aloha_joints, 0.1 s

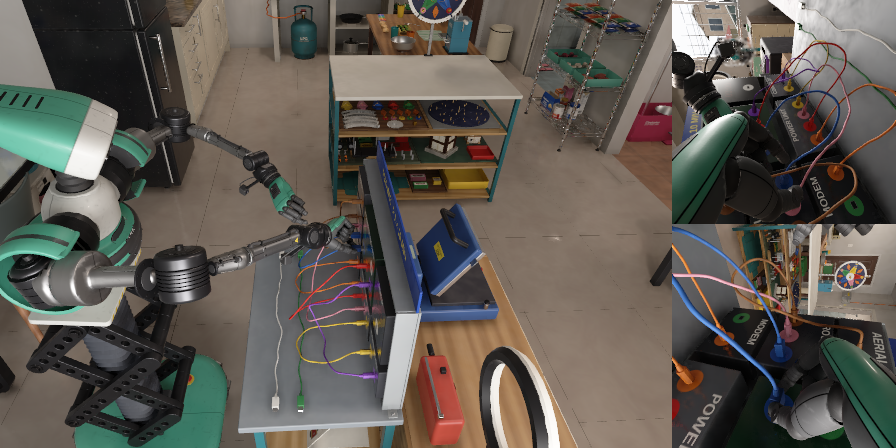R joints 108 14 -119 71 92 -12 -42, 682 63 991, 76 2 -65, -2 100 1, 4, tips 15 34 124, 16 60 125, 7 45 63, -10 43 56, -22 41 51. L joints 75 76 -77 116 92 -27 -74, 545 210 989, 76 0 -64, -1 100 0, 16, tips 15 -25 125, 15 -69 126, 6 -43 74, -10 -40 66, -21 -39 60. Torso joints 263. Base. Camera 566 -889 1840, 5 78 -62, 100 -6 2
[1.314, 1.330, -1.345, 2.019, 1.608, -0.472, -1.295, 0.16, 0.015, -0.025, 0.125, 0.015, -0.069, 0.126, 0.006, -0.043, 0.074, -0.010, -0.040, 0.066, -0.021, -0.039, 0.060, 1.886, 0.249, -2.072, 1.244, 1.608, -0.208, -0.734, 0.04, 0.015, 0.034, 0.124, 0.016, 0.060, 0.125, 0.007, 0.045, 0.063, -0.010, 0.043, 0.056, -0.022, 0.041, 0.051, 0.263, 0.000, 0.000, 0.000]

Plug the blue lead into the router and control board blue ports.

[1.314, 1.327, -1.345, 2.017, 1.609, -0.472, -1.296, 0.16, 0.015, -0.025, 0.125, 0.015, -0.068, 0.125, 0.006, -0.043, 0.074, -0.010, -0.040, 0.066, -0.021, -0.039, 0.059, 1.870, 0.245, -2.058, 1.224, 1.628, -0.214, -0.768, 0.00, 0.019, 0.069, 0.107, 0.023, 0.026, 0.107, 0.007, 0.045, 0.063, -0.010, 0.043, 0.056, -0.021, 0.041, 0.051, 0.263, 0.000, 0.000, 0.000]
